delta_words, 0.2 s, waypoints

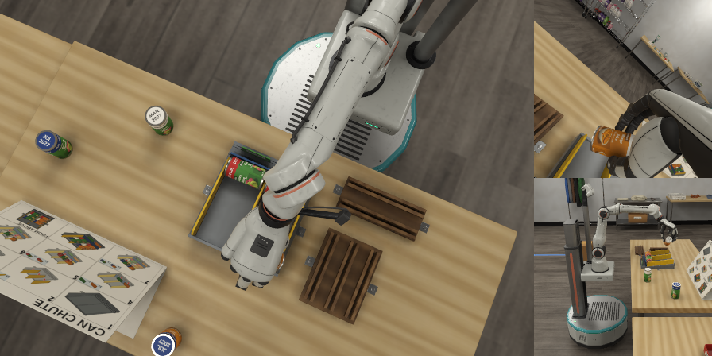R -10 1026 1, -10 99 3, -40 -1 -92, 47, tips 21 30 177, 34 97 179, 8 98 178, -14 60 80, -31 60 72. Base. Camera 1220, 1 99 16, 100 -1 0

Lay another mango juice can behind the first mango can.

R right 7 up 8 away 32 tipnear 4 tipright 9 close 14t502525495i498486497m500489497r500500500l501500500
